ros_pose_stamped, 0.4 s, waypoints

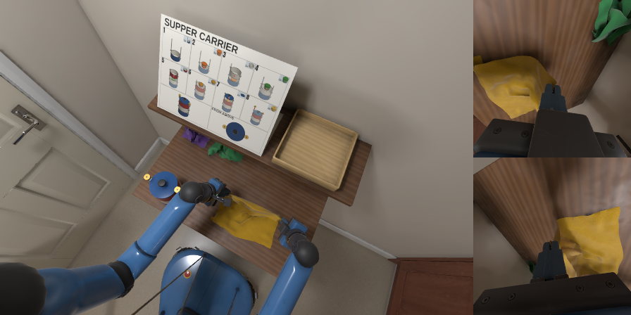R 497 -174 124, 43 27 -86, -90 13 -41, 2. L 496 88 124, 43 -29 -85, 88 -8 48, 2. Base. Camera 293 -51 1037, 36 17 -92, 47 -88 2
right_pose: {position: {x: 0.4969, y: -0.1735, z: 0.1237}, orientation: {x: -0.658, y: 0.705, z: -0.050, w: 0.259}}
right_gripper: {position: 0.0018}
left_pose: {position: {x: 0.4961, y: 0.0880, z: 0.1238}, orientation: {x: 0.732, y: 0.624, z: 0.073, w: 0.263}}
left_gripper: {position: 0.0021}
base: {forward: 0.0000, left: 0.0000, turn_left: 0.000}

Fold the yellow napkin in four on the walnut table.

right_pose: {position: {x: 0.5352, y: -0.1746, z: 0.0871}, orientation: {x: -0.671, y: 0.709, z: -0.071, w: 0.205}}
right_gripper: {position: 0.0031}
left_pose: {position: {x: 0.5343, y: 0.0855, z: 0.0867}, orientation: {x: 0.729, y: 0.647, z: 0.081, w: 0.211}}
left_gripper: {position: 0.0030}
base: {forward: 0.0000, left: -0.0001, turn_left: 0.000}
